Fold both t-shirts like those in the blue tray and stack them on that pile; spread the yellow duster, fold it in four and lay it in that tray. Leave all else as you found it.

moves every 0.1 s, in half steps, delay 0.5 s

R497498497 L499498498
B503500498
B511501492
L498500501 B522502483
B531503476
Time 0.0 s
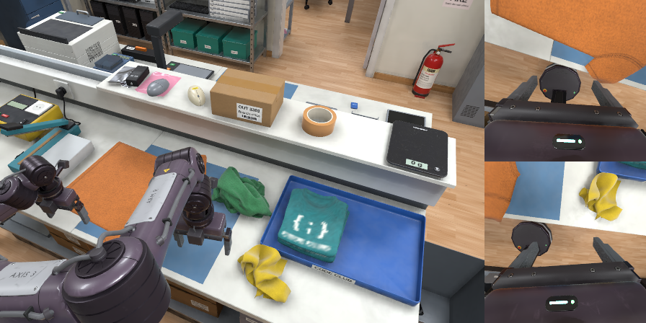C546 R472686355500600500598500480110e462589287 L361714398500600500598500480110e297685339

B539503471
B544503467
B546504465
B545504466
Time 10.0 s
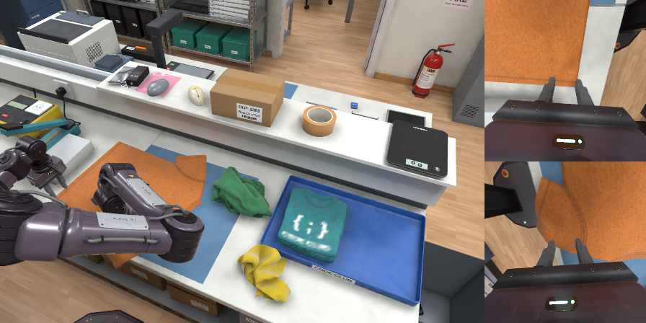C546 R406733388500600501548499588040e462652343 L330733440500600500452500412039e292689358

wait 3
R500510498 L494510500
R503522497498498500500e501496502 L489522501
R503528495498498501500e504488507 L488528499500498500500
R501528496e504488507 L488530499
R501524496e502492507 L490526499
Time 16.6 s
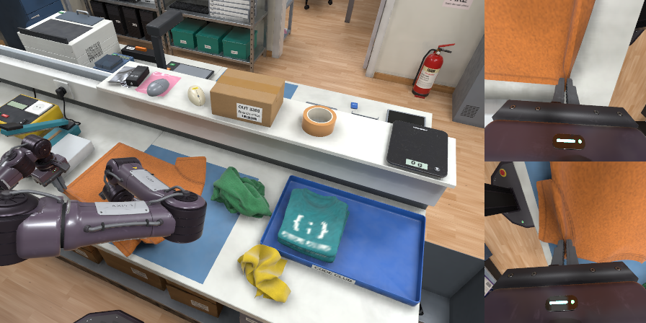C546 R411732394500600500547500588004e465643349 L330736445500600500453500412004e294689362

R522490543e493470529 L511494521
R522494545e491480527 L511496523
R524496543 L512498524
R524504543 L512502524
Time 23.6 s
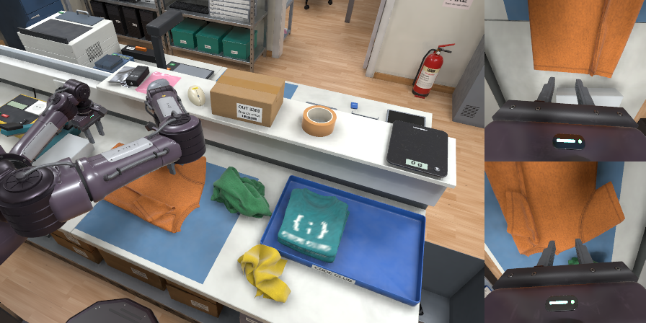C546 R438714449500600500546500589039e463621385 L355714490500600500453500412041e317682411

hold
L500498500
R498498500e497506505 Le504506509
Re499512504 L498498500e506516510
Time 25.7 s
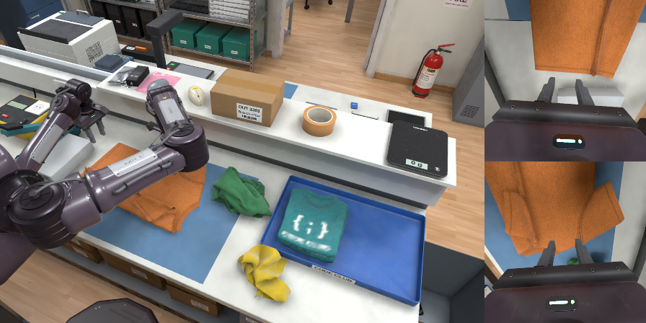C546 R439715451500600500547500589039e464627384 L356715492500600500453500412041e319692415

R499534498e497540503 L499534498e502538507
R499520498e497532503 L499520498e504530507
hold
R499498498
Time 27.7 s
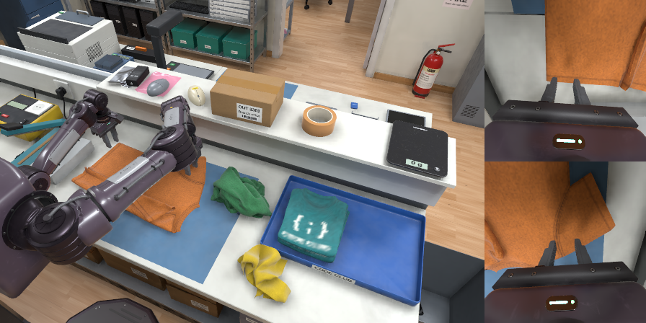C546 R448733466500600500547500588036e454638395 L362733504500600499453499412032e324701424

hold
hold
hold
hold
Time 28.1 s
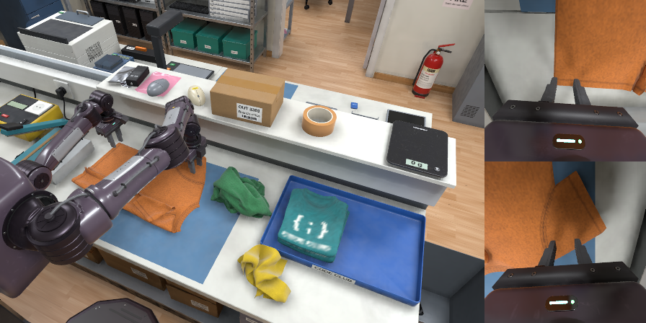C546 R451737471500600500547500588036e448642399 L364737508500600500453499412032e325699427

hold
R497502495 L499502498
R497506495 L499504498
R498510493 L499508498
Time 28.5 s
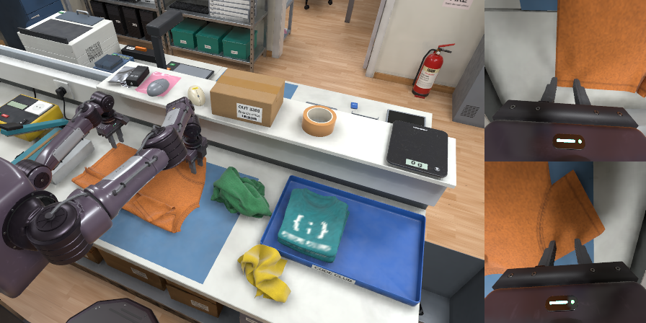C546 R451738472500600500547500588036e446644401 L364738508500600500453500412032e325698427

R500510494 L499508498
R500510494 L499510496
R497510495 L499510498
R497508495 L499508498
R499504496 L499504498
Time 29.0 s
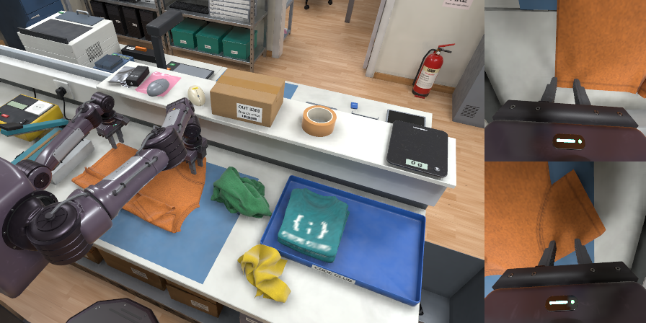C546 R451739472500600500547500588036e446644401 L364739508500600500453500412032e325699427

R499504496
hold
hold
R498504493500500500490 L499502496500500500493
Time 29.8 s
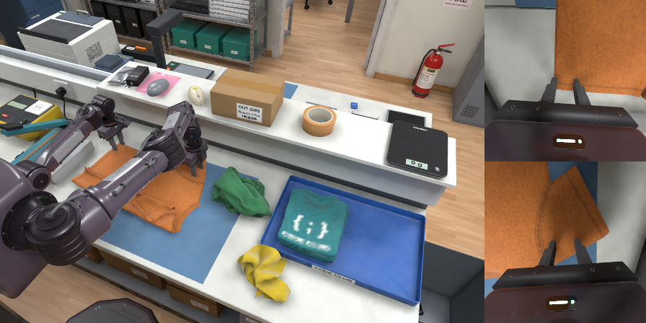C546 R451742471500600500547500588036e446646401 L364742508500600500453500412031e324699427

R497504489500500500490 L496502493500500500490
R497504489500500502490 L496504493500500500490
R496504491500500500491 L496504493500500500493
R496504491500500500500 L496502493
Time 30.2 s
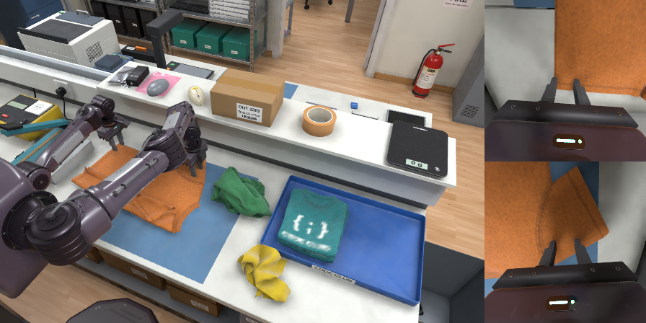C546 R451742471500600500547500588036e446646401 L364742508500600500453500412031e324699427

R496504491 L496502493
R495504488500500500495 L496504493
R495504488 L496504493
hold
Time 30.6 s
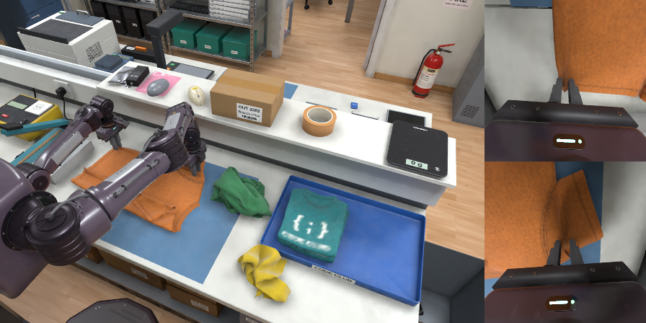C546 R450742470500600500547500588016e448645400 L363742507500600500453500412012e324700426

hold
hold
hold
hold
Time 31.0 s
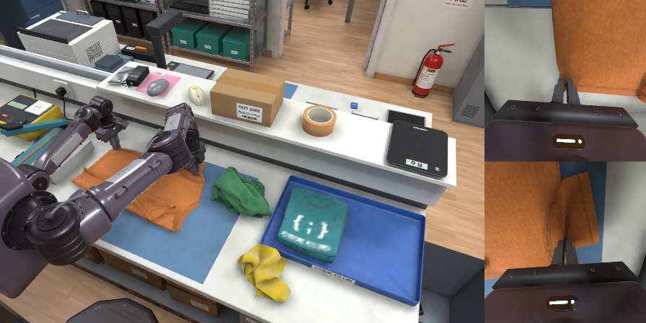C546 R450742469500600500547499588004e450645398 L363742506500600500453500412006e323701425

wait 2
R498490493 L498494493500500498500
R496478491500500500500 L498486493
R495464486502500499500 L496476493504500499500
R494456484505500497500 L494470490507500498500
R490456481507500496500 L495470488507500496500
R487460478507500496500 L493472486505500495500
R483460471507500496500e526474472 L490472483507500496500
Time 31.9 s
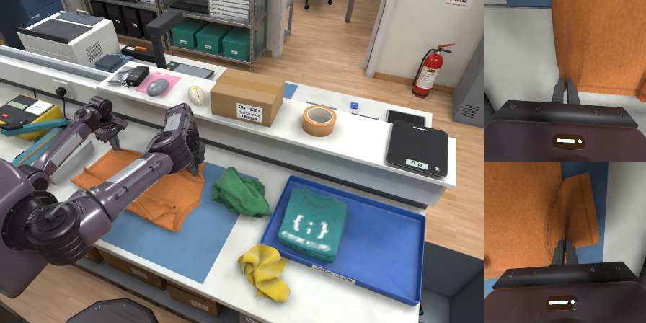C546 R449741468500600500547500588004e450644398 L362741505500600500453501412005e323702424

R480462464509500496500e530472464 L487476478509500496500
R478472457512500495500 L486480476512500495500
R476482457512500493500 L486486474512500493500
R475490454512500493500 L486492474512500493500
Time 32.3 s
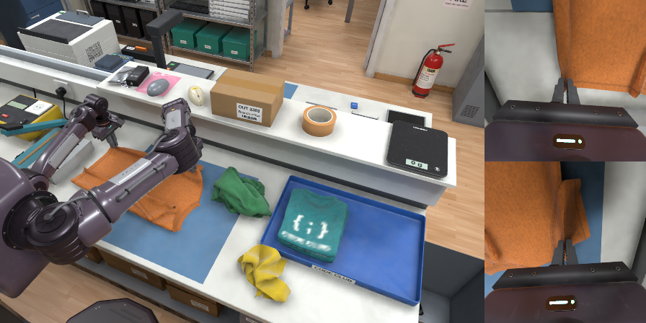C546 R449734466502600503547497588004e457639393 L362737504502600504453504412005e322703422

R475494454512500495500 L484496473512500493500
R475498454512500495500 L484500473512500495500
R475502454510500494500 L484504473512500495500
R475512454508500494500 L484510473510500494500
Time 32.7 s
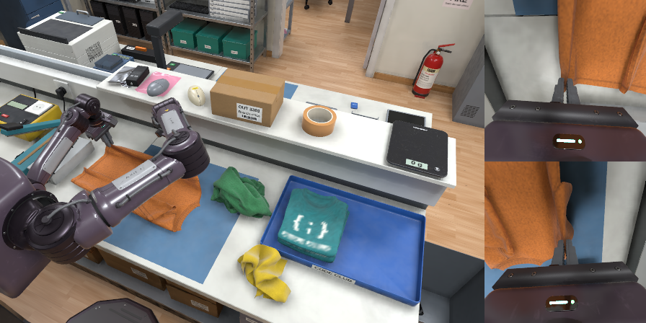C546 R444726458506599511547487587004e464633384 L359731500506599511453513413005e320707416

R476524457508500494500 L486516474508500494500
R480532466507500496500 L488518481507500496500
R484534473507500498500 L489522485505500497500
R489536479e502516500 L493524488504500499500
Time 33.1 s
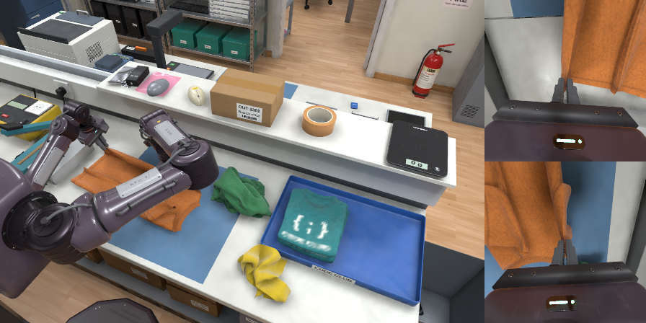C546 R439724448511597521546477586004e470633375 L357730494511597521454524414005e316712406

R490538481504500499500e501516504 L494526490504500499500
R493534488e500516506 L494524492
R494528490502500499500 L496518493500500498500
R497514495 L499508498
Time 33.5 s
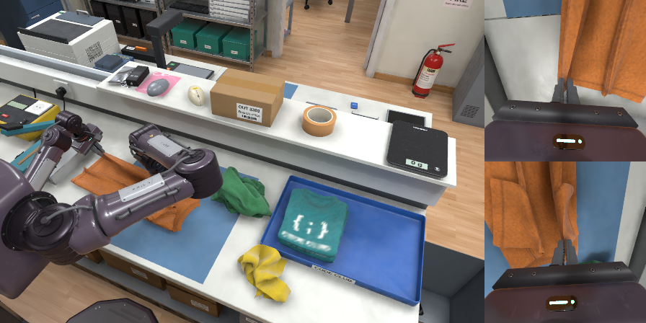C546 R434729439515595527545470584004e472636372 L354733489515595527455531416005e312715397

L499504498
hold
R498498500
hold
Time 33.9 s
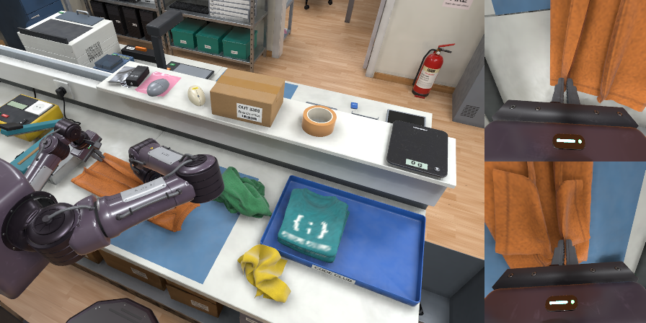C546 R433737436516594529545467583004e473640372 L352739487515594530455533417005e309717392

hold
hold
R498498501
hold
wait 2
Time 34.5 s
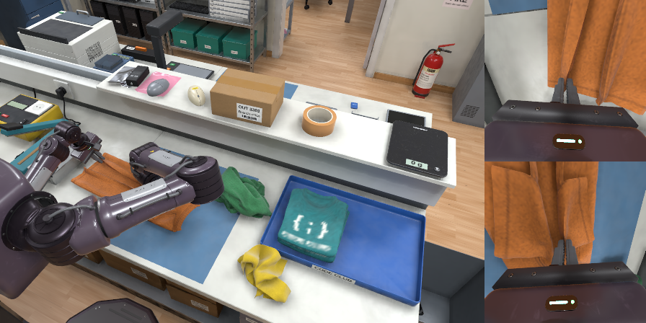C546 R432739435516594530545466583004e472641372 L352740486516594530456534417005e309717391

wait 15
R499498498500500500515 L498500500500500500503
R499498498500500500505
R498498500500500500511 L499498498502500500510
hold
L498498500
R499498498
hold
hold
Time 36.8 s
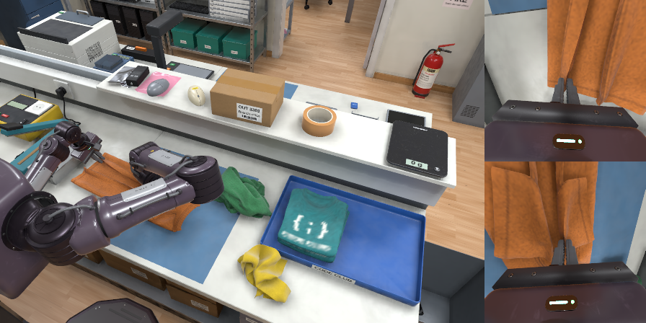C546 R432739436516594530545466583004e472641372 L352740487516594530456534417005e309717391

hold
hold
hold
hold
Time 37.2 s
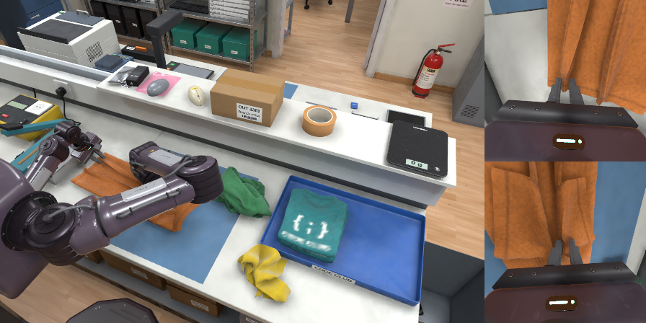C546 R432739436516594530545466583015e472641372 L352740487516594530456534417015e309717391

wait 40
R499498498500500498506 L499498498500500500505
hold
R498498500500500500500
hold
R500498498500500500505 L499498498500500498506
R499498496 L497498495
R497496495500500500504 L496498493500500500503
R495496495 L494498492
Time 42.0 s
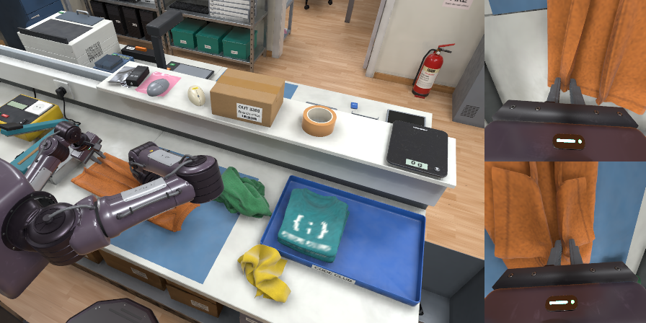C546 R432739436516594530544466583020e472641372 L352740486516594530456534417020e309717391

R496496493 L492498490
R496496493 L493498488
R496494493498500501500 L492498483498500501500
R494490492495500503500 L488498476493500502500
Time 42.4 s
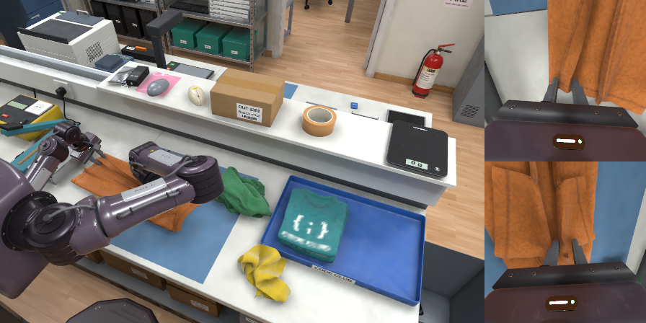C546 R432739435516594530544466583030e472641372 L352740486516594531456535417029e309717390

R494488492493500504500 L482498473491500504500
R494484492491500504500 L482498473490500506500
R496480493491500504500 L486494474492500506500
R497474495493500504500 L489484479493500504500
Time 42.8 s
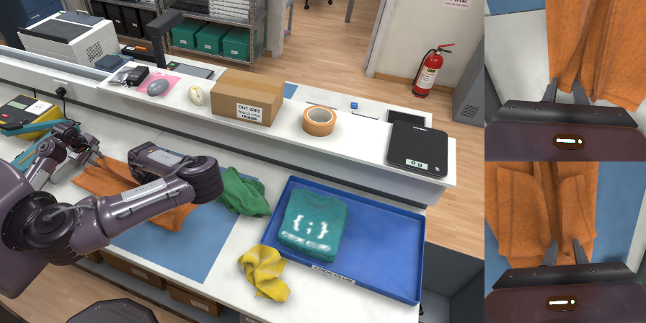C546 R432738434516594530545466583030e473640372 L351739484516594530456534417029e308717389

R497466497493500504503 L490472483493500502504e505500514
R497454497493500504500 L493454488493500502500
R497446497493500502505 L493442488493500504506
R499442498495500503500e494458499 L492436490495500503500
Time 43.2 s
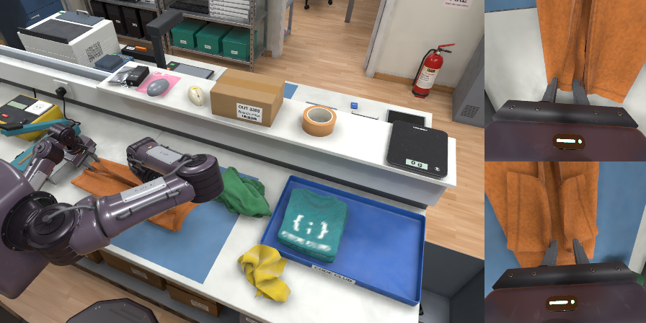C546 R431735433513596524545473585030e472639372 L348739478513596524455527415029e308717387

R499444498495500503500e492448498 L494440492495500503500
R499450498496500501500e492458500 L495462495e496494530
R499462498e492468500 Le487498519
R498480500498500501500e496482499
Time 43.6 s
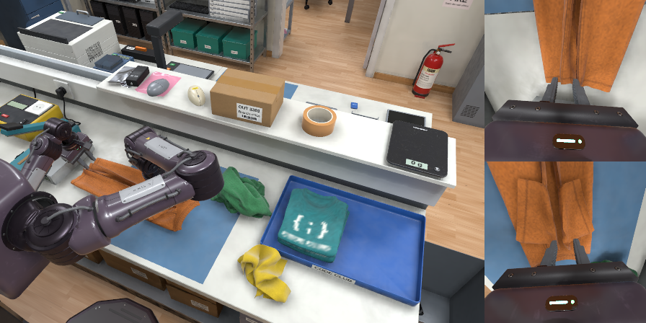C546 R430729432510598519546478586031e473636371 L347733475511597520454523414029e309717388

hold
R499500498500500500500
R499500498
hold
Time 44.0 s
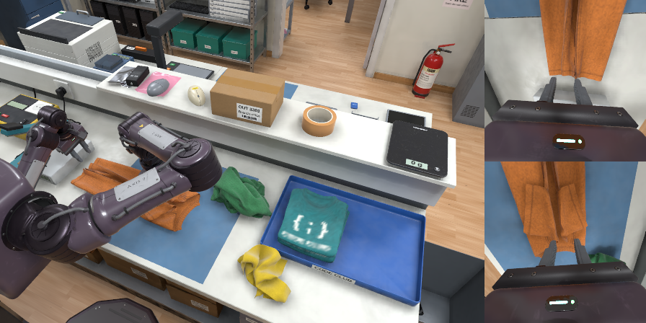C546 R430717432509598516546482587035e472626370 L346721474509598517454519413035e310716394

L499500498
R499500498e499494506 Le499488496
Re500488508 Le496478491
Re499486510 Le495472488
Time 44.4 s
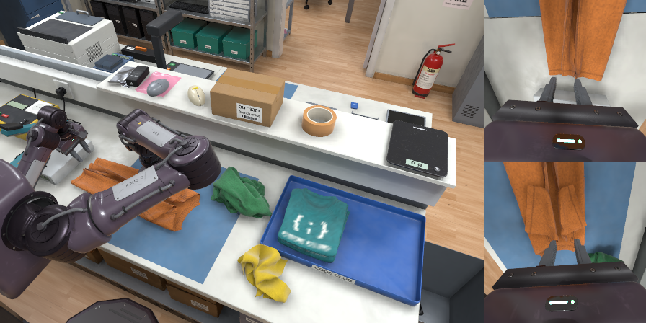C546 R430714432508599515547483587035e471624369 L346722474509598516454519413035e309716395

Re499484512 L499502498e493470488
R498500500e499482512 Le493466486
Re499480512 Le493464486
Re497480512 Le493462486
Re497482512 Le495464488
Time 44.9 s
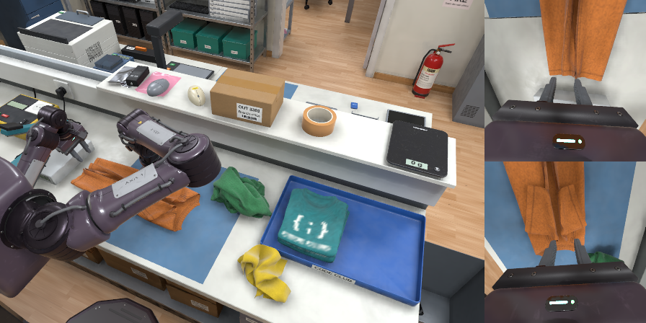C546 R430714432508599515546483587035e471623370 L346721474509598517454519413035e309714394

Re498484510 Le496466491
R499498498e498486508 Le497472495
Re499488506 L498498500e499478498
R499496498 Le500484500
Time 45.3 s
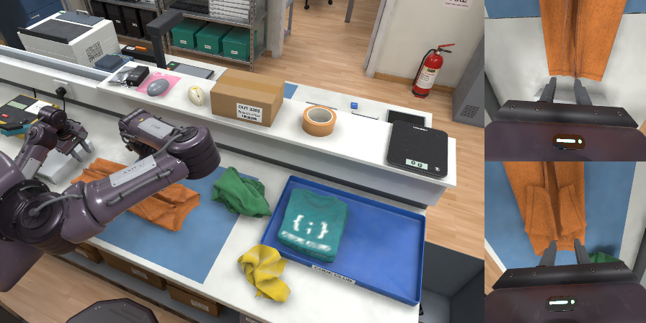C546 R430715432508599515547483587035e471618372 L346722474509598516454519413035e307707390

R498496500
L499498498
hold
hold
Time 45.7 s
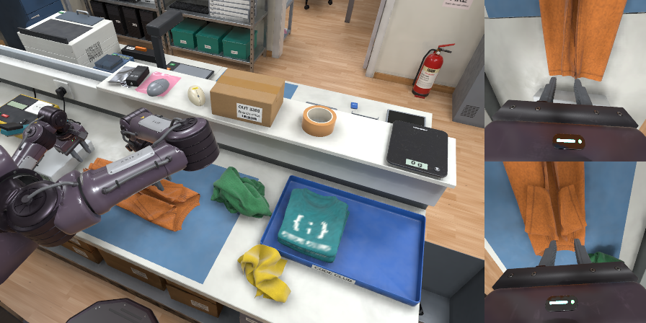C546 R430715432508599515546483587035e471614374 L346722474509598516454519413035e306699387

hold
L498504500496500501511
L496510499491498504524
L496516499488496507500
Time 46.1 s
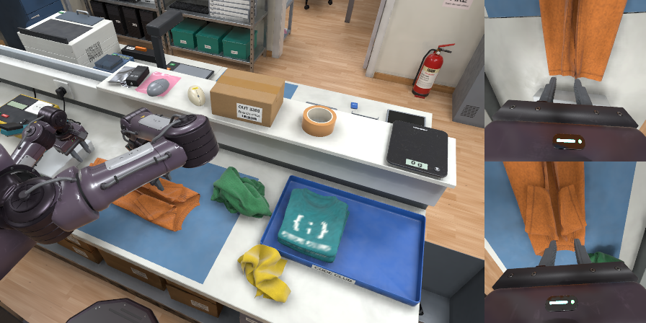C546 R430715432508599515547483587035e471613374 L346722474509598516454519413035e306697386

L498520500486496507536
L496520499486496507500
L497522497488498507527
L497522497491498504500
L499522498493498502500
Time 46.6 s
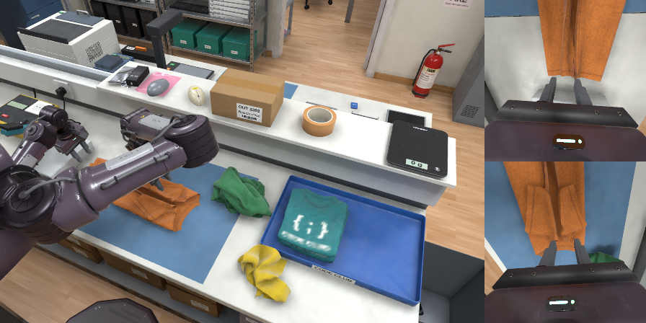C546 R430714432508599515547483587035e471613374 L345723474507599513454515412035e306697388

L498522500
L498524500
L499526498
L499526498
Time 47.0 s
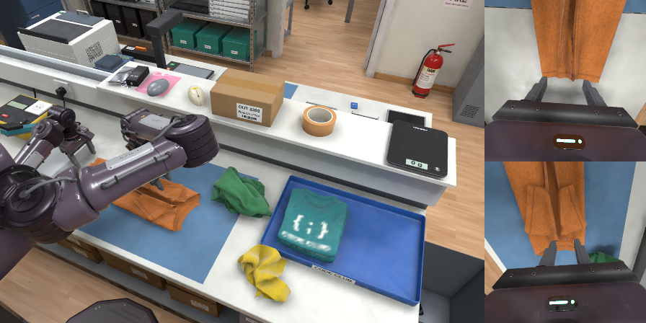C546 R430714432508599515547483587035e471613374 L345728474501600503456503410076e307697393

L498524500
L499522498
L499518498
L499514498
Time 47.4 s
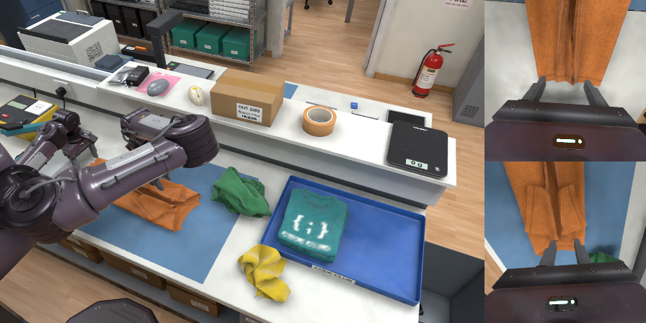C546 R430714432508599515547483587035e471613374 L345733474500600500457500410076e308697393

hold
hold
hold
hold
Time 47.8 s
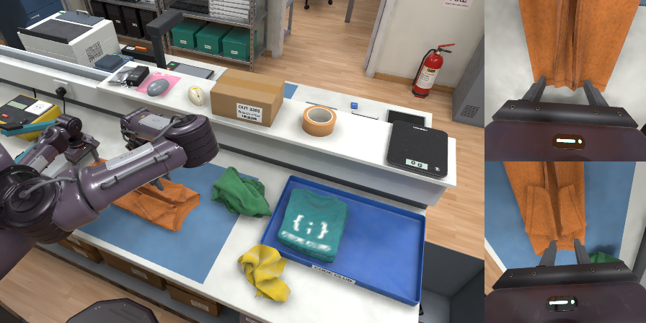C546 R430714432508599515547483587035e471613374 L345739474500600500457500410076e307697392

L500500502500500500505
L501500502500500500512
L501500504
L501498504500500500519
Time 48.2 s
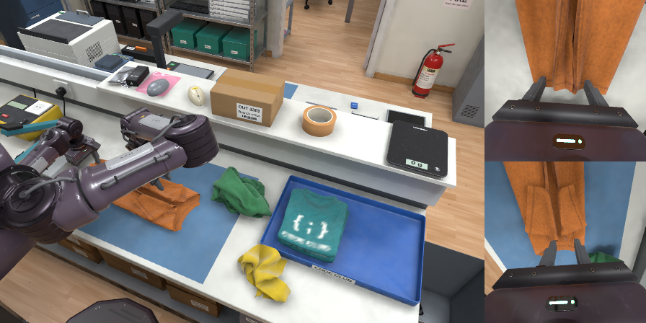C546 R430714432508599515547483587035e471613374 L345741474500600500457500410076e307697392

L501498504
L503500505500500500514
L503500505
L501500504500500500505
L501500504
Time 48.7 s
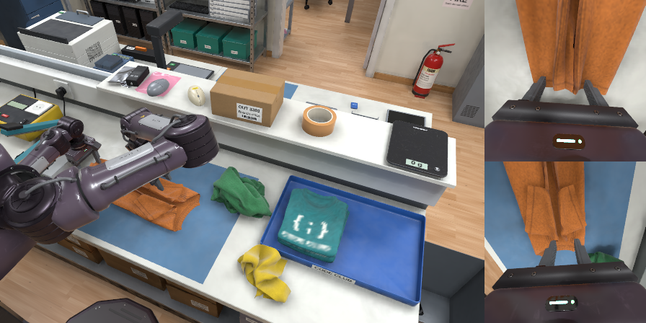C546 R430714432508599515547483587035e471613374 L345741475500600500457500410076e308697393

hold
L500498502
L500498502
hold
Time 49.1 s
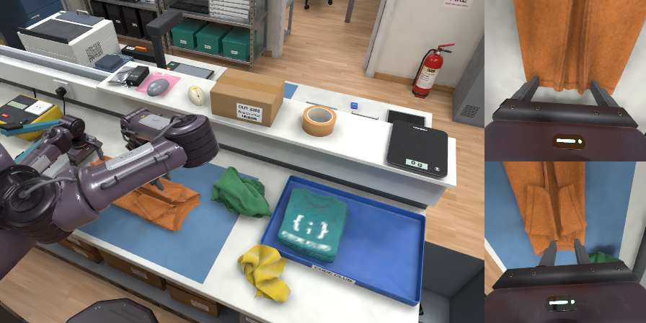C546 R430714432508599515547483587035e471613374 L346741476500600500457500410102e308697394

hold
hold
hold
L499490498
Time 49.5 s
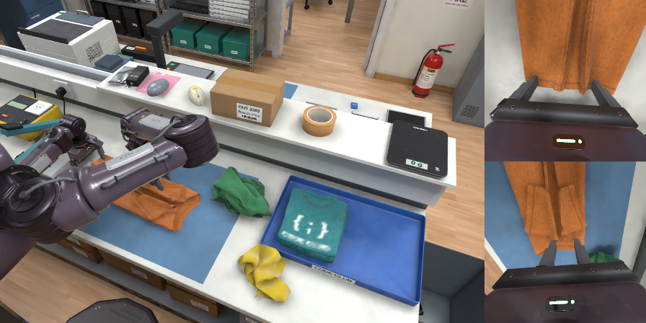C546 R430714432508599515547483587035e471613374 L346741477500600499456500410107e309696395

L499478496
L499464496
L500452494
L500446494
L500444494
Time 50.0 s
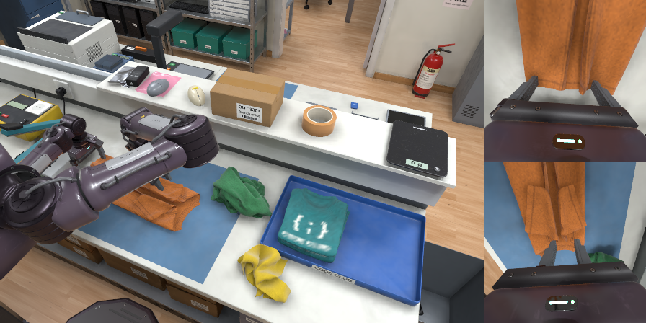C546 R430714432508599515547483587035e471613374 L346741477500600499456499410107e309696395

L500450494
L500460494
L499478496
L499492498
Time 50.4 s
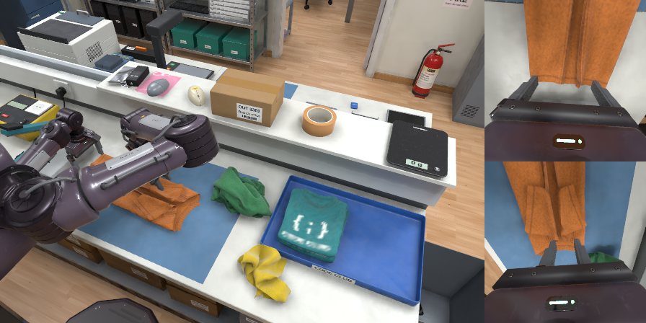C546 R430714432508599515547483587035e471613374 L347732476500600500457500410107e309696395

hold
hold
B500499500
B500491500
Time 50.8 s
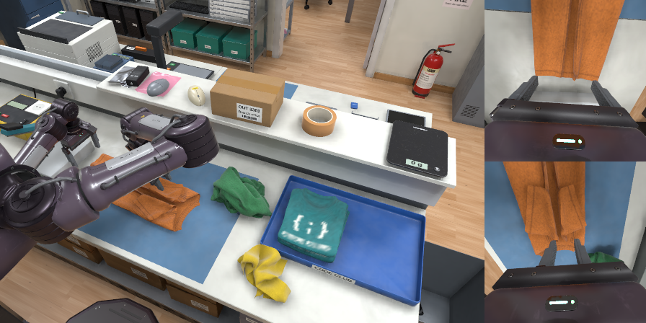C546 R430714432508599515547483587035e471613374 L347723475500600500457500410107e310696397

B500478500
B500465500
L512496493502500500500 B499458499
B499459499
B500469499
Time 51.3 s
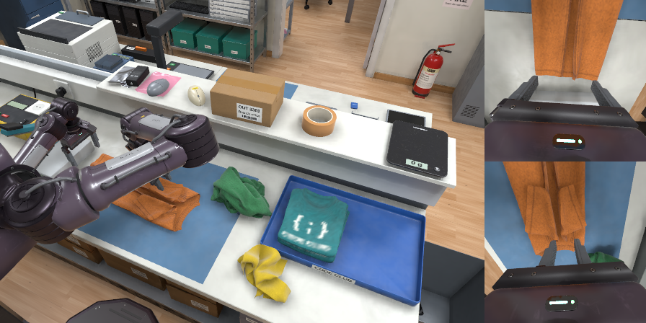C546 R430714432508599515547483587035e471613374 L347722475500600499457500410107e310696397

B500484500
hold
hold
hold
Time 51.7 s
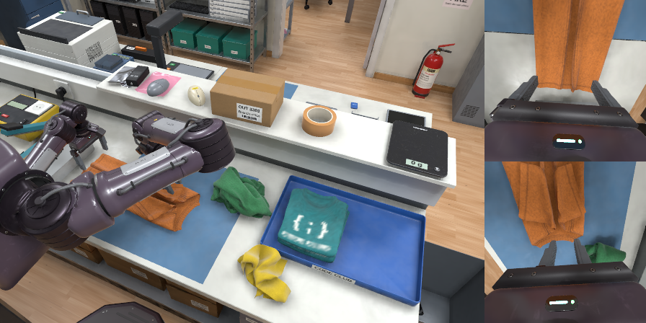C546 R442714427508599515547483587035e483613368 L359722470500600500456500410107e323696392

L505496495
hold
hold
hold
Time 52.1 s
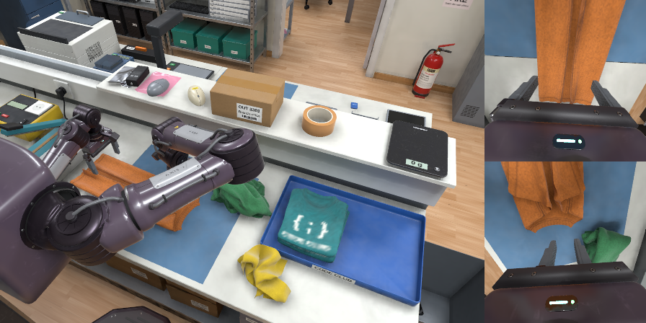C546 R453715422507599515547483587035e491613365 L369722465500600500456500410107e331696388

hold
hold
R498498501500504502500 L502498486499494496500
R499500504501510504500 L509498471498488493494
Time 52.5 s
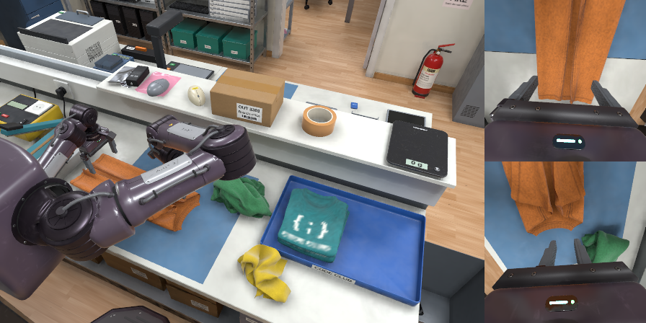C546 R450714423508599515547483587035e490613365 L366722467501600500456500410107e330696388

R499502504500514506500 L514498462498484491500
R497502505500516506503 L515496458499484489489
R496502507500518506500 L517496457499480489500
R498504510500520506500 L520498454497478487494
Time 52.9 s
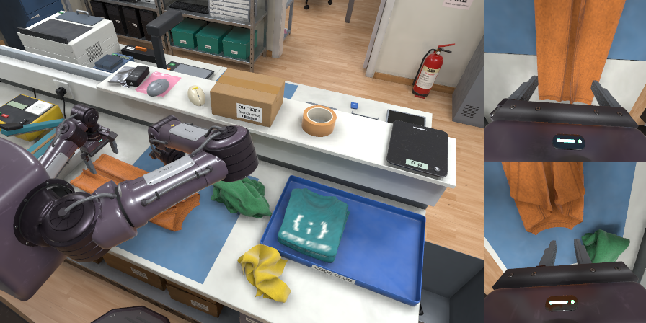C546 R450714423508599515547483587035e491613365 L367722466500600500456500410107e330696388

R498506510500522506500 L523498450498476485500
R497506512502524509500 L526498449498476485494
R497504512502526509500 L528498447499474487500
R497506512500526508500 L530496446500472485494
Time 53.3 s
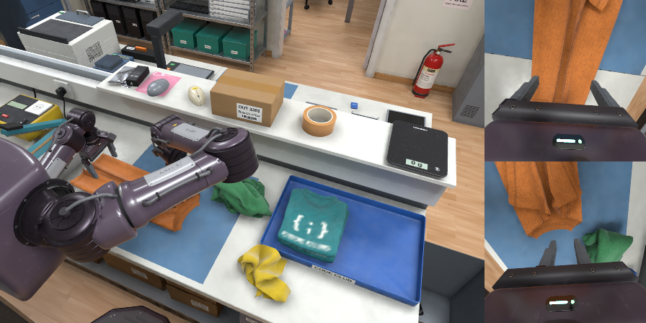C546 R450715424506599514554485583035e491614365 L369722460506600499465501406104e331697381

R497506514502528509500 L532496448498472485500
R497506514502528507500 L532498448498472485494
R499508512500528506500e496506507 L533498451500470485500
R498508514502528507500 L535498453500470485494
